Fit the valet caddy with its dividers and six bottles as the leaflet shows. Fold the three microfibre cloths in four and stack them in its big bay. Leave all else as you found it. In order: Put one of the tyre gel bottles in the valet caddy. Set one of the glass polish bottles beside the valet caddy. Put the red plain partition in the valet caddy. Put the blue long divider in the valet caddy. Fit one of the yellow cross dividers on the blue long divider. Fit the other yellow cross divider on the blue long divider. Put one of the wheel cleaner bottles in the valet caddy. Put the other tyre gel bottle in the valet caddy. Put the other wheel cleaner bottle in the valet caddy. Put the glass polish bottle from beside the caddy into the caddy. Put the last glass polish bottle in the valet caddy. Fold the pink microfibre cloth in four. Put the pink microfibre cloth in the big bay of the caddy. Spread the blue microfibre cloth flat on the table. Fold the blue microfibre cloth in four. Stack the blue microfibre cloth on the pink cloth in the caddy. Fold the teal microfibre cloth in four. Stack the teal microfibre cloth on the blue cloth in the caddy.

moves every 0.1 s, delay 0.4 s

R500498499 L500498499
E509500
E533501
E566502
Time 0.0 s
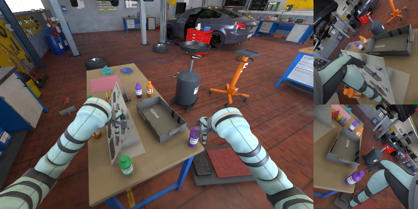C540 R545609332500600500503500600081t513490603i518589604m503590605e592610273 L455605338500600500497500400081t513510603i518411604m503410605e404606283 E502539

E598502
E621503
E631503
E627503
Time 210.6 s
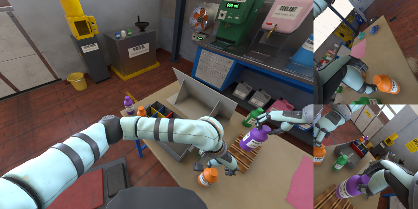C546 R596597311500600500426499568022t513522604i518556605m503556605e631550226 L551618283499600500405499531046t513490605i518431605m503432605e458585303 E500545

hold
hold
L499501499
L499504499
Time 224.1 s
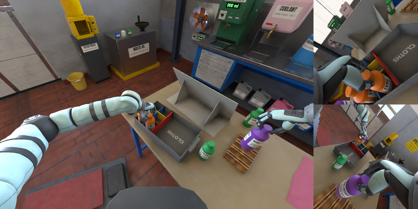C546 R597596311500600500427500568022t513522604i518556605m503556605e631549226 L487628351500600500438500421022t512478604i517443605m503444604e405582300 E500545

hold
hold
L499499499t502480494i500514496m500506498
L499499499t501493499i500505499m500502500
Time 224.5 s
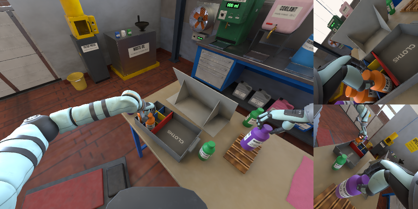C546 R597596311500600500427500568022t513522604i518556605m503556605e631549226 L487627351500600500438500421022t512478604i518443605m503444605e405581300 E500545

Lt500501500i500499500m500499500
Lt500501500i499499500m500499500
Lt500501500i499498500m500498500
Lt500502500i500498500m500497500
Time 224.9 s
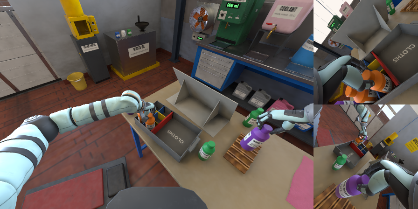C546 R597596311500600500427500568022t513522604i518556605m503556605e631549226 L487628351500600500438500421022t512478604i518443605m503444605e405582300 E500545

Lt501506500i500494500m500494500
Lt501510500i500490500m501487500
Lt501508500i500492500
Lm500495500
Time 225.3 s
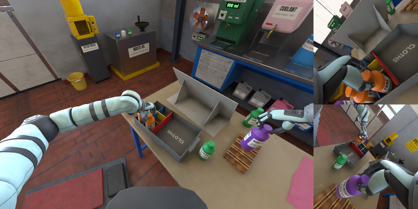C546 R597596311500600500427500568022t513522604i518556605m503556605e631549226 L487628351500600500438500421027t511481605i518441606m503441605e405582300 E500545

hold
hold
Lm500501500
hold
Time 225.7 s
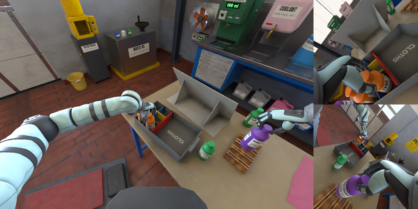C546 R597596311500600500427500568022t513522604i518556605m503556605e631549226 L487628351500600500438500421046t513490605i518432606m503430605e405582300 E500545

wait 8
Re500504501
Re501516500
Re500526501 Le501499500
Re499528503
R495497499e499523504 L499496498
R488494501500501500500e500509506 L499491499
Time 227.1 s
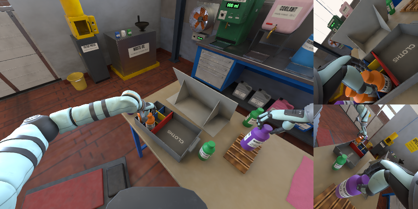C546 R597596311500600500427500568022t513522604i518556605m503556605e631550226 L487627351500600500438500421046t513490605i518431606m503431605e405581300 E500545

R482493503500502500500 L498488499
R478490504500503500500 L498484499
R475490504500503500500 L499482499
R473490504500503500500 L499480499
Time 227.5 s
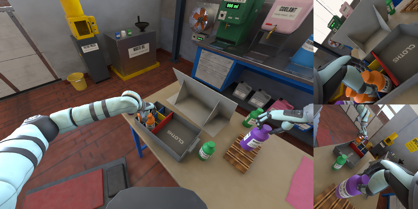C546 R596596311500600500427500568022t513522604i518556605m503556605e631562228 L487627351500600500438500421046t513490605i518431606m503431605e405581301 E500545

R473489505501503500500 L498481499
R473489505501503500500 L497481501
R472490505500503500500 L494482504500499500500
R472491506500503501500e496473521 L491485506
